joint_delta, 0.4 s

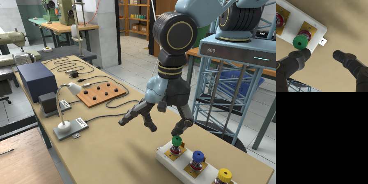R joints -36 47 -48 113 52 45 28, 665 -12 93, 0 0 -100, 32 -95 0, 44, tips 0 -35 176, 30 124 157, 0 32 178, -30 122 160. Torso joints 523. Camera 1019 171 438, -68 -55 -49, -63 78 0

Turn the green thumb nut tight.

R486501501500501498516507t500492501i500500500m500500500r500504496
